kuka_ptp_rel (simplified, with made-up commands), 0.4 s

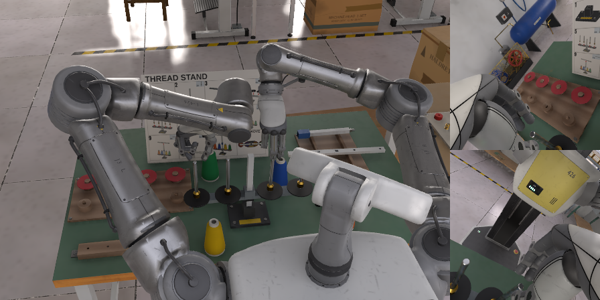R joints 96 35 -65 82 137 -108 -94, 557 -32 252, 0 0 -100, -99 14 0, 22, tips 15 32 134, 25 70 136, 7 69 135, -11 43 72. L joints 119 57 -100 128 96 -99 151, 551 178 262, 0 0 -100, -44 -90 0, 22, tips 15 -32 134, 26 -70 135, 7 -70 135, -11 -43 71. Torso joints 560. Base. Camera -358 210 1028, 76 -9 -64, -12 -99 -1

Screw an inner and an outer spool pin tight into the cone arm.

R: PTP_REL {A1 -1.59, A2 -0.62, A3 -0.75, A4 0.98, A5 -1.60, A6 1.66, A7 -0.43}
R: GRIP(11.3)
R: SET_thumb({thumb_x 0.7, thumb_y 6.5, thumb_z -1.1})
R: SET_index({index_x 0.0, index_y -4.4, index_z -1.1})
R: SET_middle({middle_x 0.0, middle_y -3.2, middle_z -1.0})
R: SET_ring({ring_x 0.0, ring_y 0.5, ring_z -1.3})
L: PTP_REL {A1 -2.80, A2 -0.42, A3 -1.41, A4 1.64, A5 -3.26, A6 1.37, A7 2.37}
L: GRIP(15.8)
L: SET_thumb({thumb_x 0.7, thumb_y -2.6, thumb_z 0.0})
L: SET_index({index_x 0.0, index_y 4.1, index_z 0.0})
L: SET_middle({middle_x 0.0, middle_y 3.6, middle_z 0.0})
L: SET_ring({ring_x 0.0, ring_y 0.1, ring_z -1.0})
